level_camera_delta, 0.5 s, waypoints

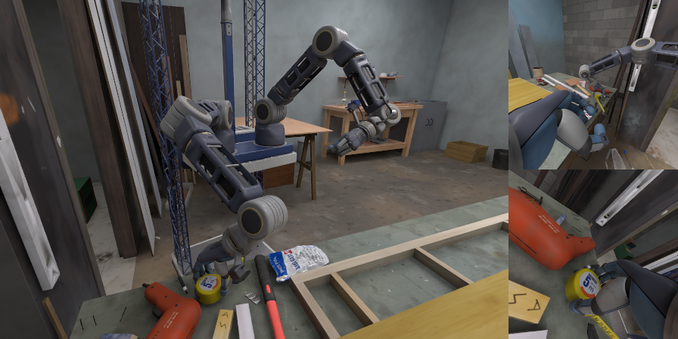R -93 419 410, -3 100 -3, -92 -2 39, 50, tips 19 11 106, 17 77 105, 0 70 108, -11 59 104. L 231 204 725, -78 58 22, 31 7 95, 11, tips 14 -23 91, 14 -56 92, 6 -37 62, -8 -34 55. Camera 452, 0 34 94, 100 0 0

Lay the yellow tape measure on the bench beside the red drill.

R500509500500500500486t499504500i500499500m501498499r500498500 L500500500500500500501t500500500i499500500m500500500r500500500
